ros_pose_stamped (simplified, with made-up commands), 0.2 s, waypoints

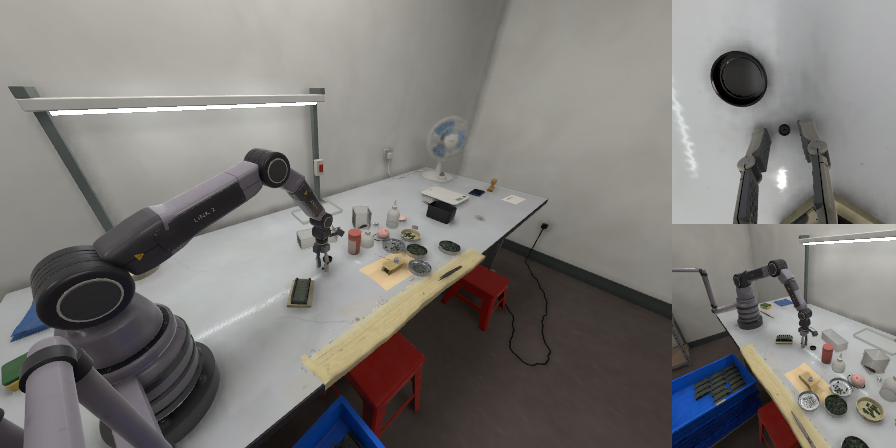R 527 23 18, 0 1 -100, 4 -100 -1, 26. Camera 49 -442 591, 66 55 -51, 64 -77 0
pose: {position: {x: 0.5269, y: 0.0226, z: 0.0179}, orientation: {x: -1.000, y: -0.022, z: 0.002, w: 0.003}}
gripper: {position: 0.0257}

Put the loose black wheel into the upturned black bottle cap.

gripper: {position: 0.0067}
